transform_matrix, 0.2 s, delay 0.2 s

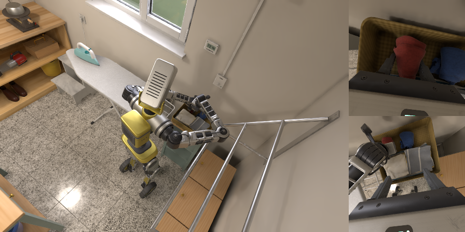R 469 -98 1060, 32 6 -94, 18 -98 0, 84. L 610 26 825, 37 7 -93, 18 -98 0, 58. Base. Camera -439 -486 2195, 50 32 -80, 72 -67 18
right matrix: 0.930 0.177 0.323 0.469 0.166 -0.984 0.062 -0.098 0.329 -0.004 -0.944 1.060; gripper: 0.084
left matrix: 0.911 0.177 0.372 0.610 0.164 -0.984 0.068 0.026 0.379 -0.001 -0.926 0.825; gripper: 0.058
base: 0.000 0.000 0.000

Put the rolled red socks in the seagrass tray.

left matrix: 0.911 0.177 0.372 0.608 0.164 -0.984 0.068 0.036 0.378 -0.001 -0.926 0.825; gripper: 0.078
